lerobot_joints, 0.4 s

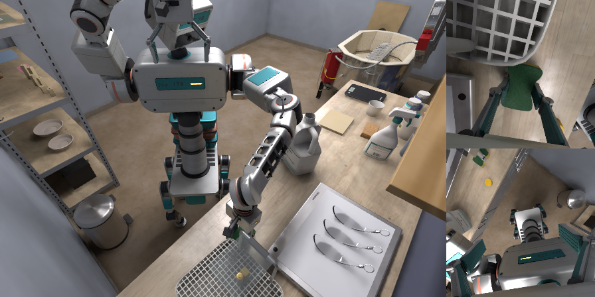R joints 154 -4 -97 57 -88 147 -169, 339 48 506, 0 0 -100, 0 -100 0, 144. L joints 102 21 -112 61 -101 95 139, 685 223 31, 0 0 -100, -74 -67 0, 47. Torso joints 292. Camera 1057 151 824, -71 2 -70, 4 100 -1
{"right_j1.pos": 153.8, "right_j2.pos": -4.3, "right_j3.pos": -96.9, "right_j4.pos": 57.0, "right_j5.pos": -88.4, "right_j6.pos": 146.9, "right_j7.pos": -168.8, "right_grip.pos": 100, "left_j1.pos": 101.6, "left_j2.pos": 21.4, "left_j3.pos": -112.3, "left_j4.pos": 60.9, "left_j5.pos": -100.5, "left_j6.pos": 94.5, "left_j7.pos": 139.3, "left_grip.pos": 33, "t1.pos": 291.7}

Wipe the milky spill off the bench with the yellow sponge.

{"right_j1.pos": 153.8, "right_j2.pos": -4.5, "right_j3.pos": -97.0, "right_j4.pos": 56.8, "right_j5.pos": -88.4, "right_j6.pos": 147.0, "right_j7.pos": -169.0, "right_grip.pos": 100, "left_j1.pos": 101.3, "left_j2.pos": 24.1, "left_j3.pos": -113.0, "left_j4.pos": 58.7, "left_j5.pos": -100.4, "left_j6.pos": 94.4, "left_j7.pos": 134.5, "left_grip.pos": 32, "t1.pos": 291.6}
